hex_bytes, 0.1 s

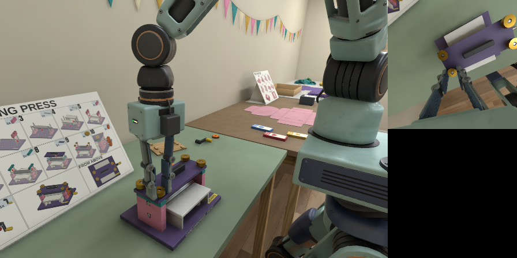R -67 273 414, 0 100 -1, 72 1 70, 26. Base. Camera 1203, 1 33 95, 100 -3 0

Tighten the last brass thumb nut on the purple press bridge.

7FF8068008067FFA80FFF800800800
